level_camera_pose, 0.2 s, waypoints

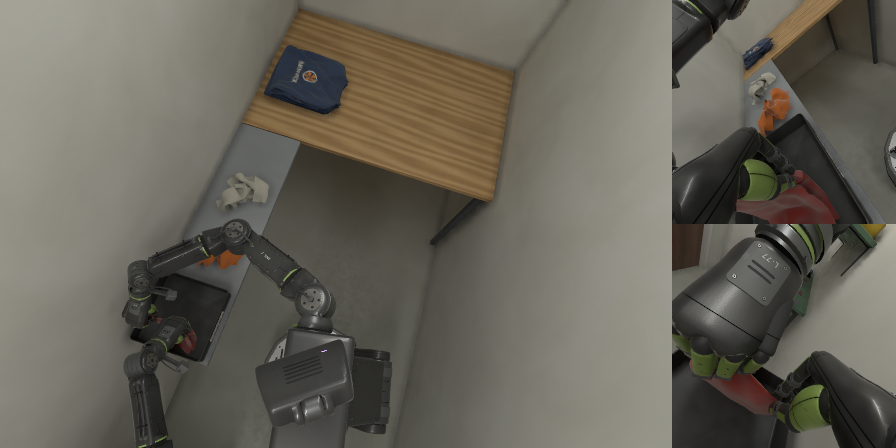R -512 1260 130, 0 100 0, -37 0 -93, 0, tips 19 35 125, 22 50 126, 2 48 125, -13 47 122, -28 49 110. L -400 1263 87, 0 100 -1, -26 -1 -96, 0, tips 15 -40 126, 21 -54 127, 2 -49 126, -13 -47 122, -28 -49 109. Base. Camera 1412, 7 93 35, 100 -7 0
R372815283500600500463500407000t500500500i500500500m500500500r500500500l500500500 L400816272500600499474499404000t500500500i500500500m500500500r500500500l500500500 B500500500

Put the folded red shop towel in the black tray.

R373816285500600500463500407000t500539481i496478490m503490494 L401817275499600499474499404000t504460480i498524489m503512494l500499500
